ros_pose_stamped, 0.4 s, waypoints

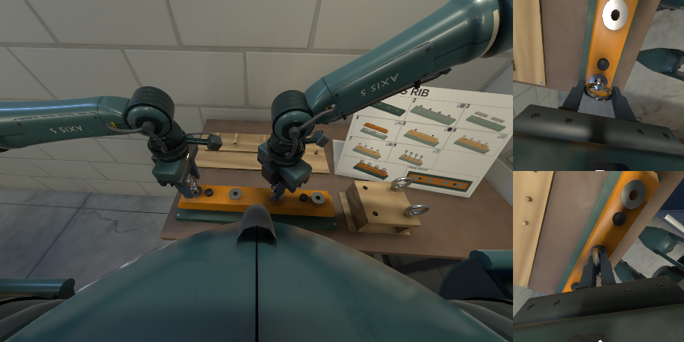R 334 -54 970, 0 0 -100, -78 -62 0, 9. L 348 166 970, 0 0 -100, -100 7 0, 48. Base. Head 0 52. Camera 104 0 1336, 62 0 -79, 0 -100 0
right_pose: {position: {x: 0.3342, y: -0.0536, z: 0.9705}, orientation: {x: -0.900, y: 0.435, z: 0.001, w: 0.001}}
right_gripper: {position: 0.0090}
left_pose: {position: {x: 0.3476, y: 0.1665, z: 0.9699}, orientation: {x: -0.680, y: 0.733, z: -0.002, w: 0.001}}
left_gripper: {position: 0.0479}
base: {forward: 0.0000, left: 0.0000, turn_left: 0.000}
head: {pan: 0.001, tilt: 0.907}

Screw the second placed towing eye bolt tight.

right_pose: {position: {x: 0.3342, y: -0.0526, z: 0.9705}, orientation: {x: -0.921, y: 0.389, z: 0.001, w: 0.001}}
right_gripper: {position: 0.0001}
left_pose: {position: {x: 0.3472, y: 0.1664, z: 0.9699}, orientation: {x: -0.708, y: 0.706, z: 0.000, w: -0.001}}
left_gripper: {position: 0.0382}
base: {forward: 0.0001, left: 0.0000, turn_left: 0.000}
head: {pan: 0.003, tilt: 0.907}
